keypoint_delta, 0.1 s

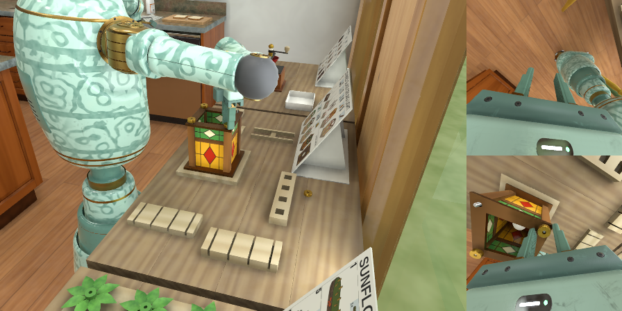R -2 468 984, 0 100 0, 37 0 -93, 33. L -393 426 1508, 1 100 1, 43 1 -90, 42. Base. Camera 1468, 1 51 86, 100 -3 0

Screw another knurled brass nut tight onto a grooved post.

R500500499478500486520501516 L500500500 B500500500
